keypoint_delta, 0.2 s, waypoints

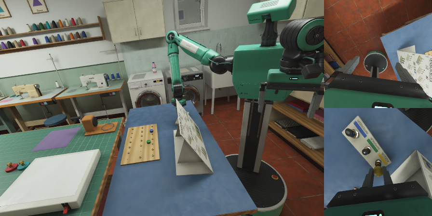R 67 594 1095, 0 100 0, 71 0 -71, 26. L 340 258 417, 0 100 0, -86 0 50, 110. Base. Camera 1511, -5 44 90, 99 12 0

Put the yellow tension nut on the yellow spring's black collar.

R501504498517499482481499519 L501500500499500499499501499 B500500500
